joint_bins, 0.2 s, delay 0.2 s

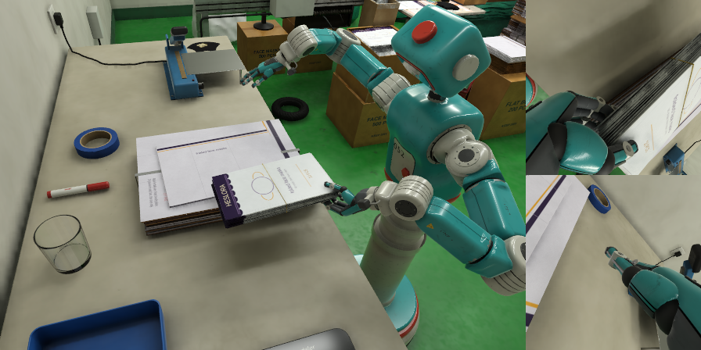R joints 151 77 -117 112 -107 84 -123, 377 -296 140, 8 -3 -100, 90 -42 9, 24, tips 45 58 57, 21 88 71, 3 95 73, -14 90 70, -31 75 62. L joints 57 73 -30 129 93 -54 167, 372 115 131, 53 -85 7, -17 -3 99, 18, tips 10 -17 82, 15 -46 83, 3 -45 82, -7 -42 80, -18 -40 72. Torso joints 189. Camera 654 556 625, -24 -70 -67, -96 29 4

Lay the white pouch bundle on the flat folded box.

134 135 131 124 128 135 119 96 128 128 128 128 128 128 128 128 128 128 128 128 128 128 128 111 69 165 127 96 73 128 10 128 128 128 128 128 128 128 128 128 128 128 128 128 128 128 127
